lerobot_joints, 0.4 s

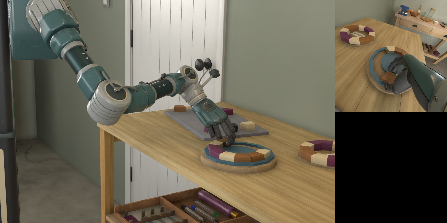R joints 27 46 -38 103 9 -91 118, 568 -316 49, 39 8 -92, 22 -98 1, 42, tips 15 18 124, 24 75 125, 6 75 125, -10 40 66, -21 39 59. Torso joints 798. Base. Camera -103 -1838 565, 29 92 -25, 95 -30 2
{"j1.pos": 26.9, "j2.pos": 46.2, "j3.pos": -38.5, "j4.pos": 102.6, "j5.pos": 8.9, "j6.pos": -90.7, "j7.pos": 118.5, "grip.pos": 43, "thumb_x.pos": 15.1, "thumb_y.pos": 18.3, "thumb_z.pos": 124.2, "index_x.pos": 24.1, "index_y.pos": 75.0, "index_z.pos": 125.3, "middle_x.pos": 6.4, "middle_y.pos": 75.1, "middle_z.pos": 125.0, "ring_x.pos": -10.0, "ring_y.pos": 40.1, "ring_z.pos": 65.6, "little_x.pos": -21.5, "little_y.pos": 39.2, "little_z.pos": 59.4, "t1.pos": 797.8, "forward.pos": 0.0, "left.pos": 0.0, "turn_left.pos": 0.0}

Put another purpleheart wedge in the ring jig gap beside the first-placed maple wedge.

{"j1.pos": 31.0, "j2.pos": 43.1, "j3.pos": -38.7, "j4.pos": 104.4, "j5.pos": 8.5, "j6.pos": -96.5, "j7.pos": 116.8, "grip.pos": 44, "thumb_x.pos": 15.4, "thumb_y.pos": 18.0, "thumb_z.pos": 124.2, "index_x.pos": 24.0, "index_y.pos": 75.3, "index_z.pos": 125.3, "middle_x.pos": 6.4, "middle_y.pos": 75.0, "middle_z.pos": 125.0, "ring_x.pos": -10.0, "ring_y.pos": 40.2, "ring_z.pos": 65.8, "little_x.pos": -20.9, "little_y.pos": 38.7, "little_z.pos": 59.8, "t1.pos": 797.7, "forward.pos": -0.1, "left.pos": -0.2, "turn_left.pos": 0.0}
